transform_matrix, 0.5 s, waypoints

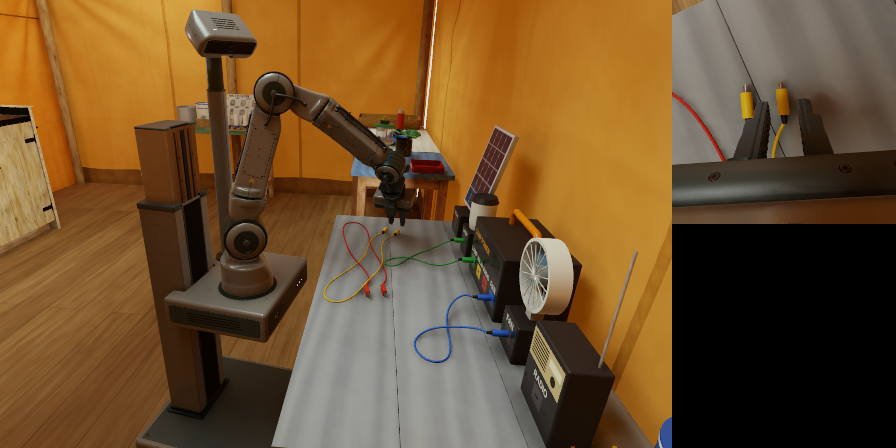R 450 249 54, 9 49 -87, 98 -19 0, 25. Base. Camera 549 -934 511, -22 90 -37, 97 25 2
matrix: 0.164 0.982 0.093 0.450 0.850 -0.189 0.492 0.249 0.501 -0.002 -0.865 0.054; gripper: 0.025
base: 0.000 0.000 0.000

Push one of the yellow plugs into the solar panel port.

matrix: 0.142 0.987 0.070 0.411 0.873 -0.158 0.461 0.264 0.466 -0.004 -0.885 0.027
